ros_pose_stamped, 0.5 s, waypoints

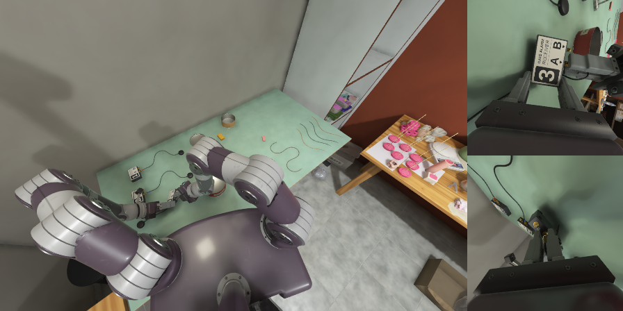R 352 188 68, 23 73 -65, -63 -40 -67, 14. L 324 239 42, 20 -69 -70, -24 -72 65, 54. Base. Camera 11 -15 844, 54 -15 -83, -26 -97 0
right_pose: {position: {x: 0.3516, y: 0.1883, z: 0.0679}, orientation: {x: -0.834, y: 0.357, z: 0.043, w: 0.417}}
right_gripper: {position: 0.0136}
left_pose: {position: {x: 0.3242, y: 0.2386, z: 0.0422}, orientation: {x: 0.918, y: -0.076, z: 0.140, w: 0.364}}
left_gripper: {position: 0.0543}
base: {forward: 0.0000, left: 0.0000, turn_left: 0.000}

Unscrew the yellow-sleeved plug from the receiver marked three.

right_pose: {position: {x: 0.3520, y: 0.1879, z: 0.0676}, orientation: {x: -0.833, y: 0.359, z: 0.044, w: 0.418}}
right_gripper: {position: 0.0000}
left_pose: {position: {x: 0.3239, y: 0.2386, z: 0.0429}, orientation: {x: 0.917, y: -0.078, z: 0.141, w: 0.365}}
left_gripper: {position: 0.0444}
base: {forward: 0.0000, left: -0.0001, turn_left: -0.001}
